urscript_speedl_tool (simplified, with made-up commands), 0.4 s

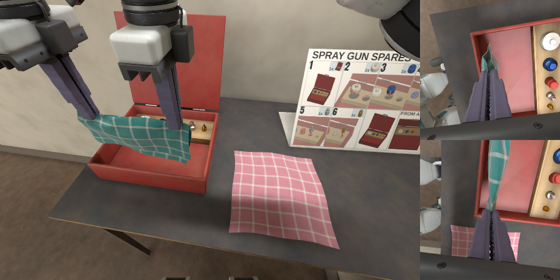R -68 218 246, 0 100 0, 17 0 99, 3. L -252 219 277, 0 100 0, 17 0 99, 3. Head 0 48. Camera 445, 0 74 67, 100 0 0

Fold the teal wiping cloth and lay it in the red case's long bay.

right: speedl(in_tool([-0.048, 0.016, 0.000, 0.00, 0.00, 0.12]), a=5)
right: rq_move(244)
left: speedl(in_tool([-0.048, 0.039, 0.000, 0.00, 0.00, 0.12]), a=5)
left: rq_move(255)
set_head([0.00, 0.00])
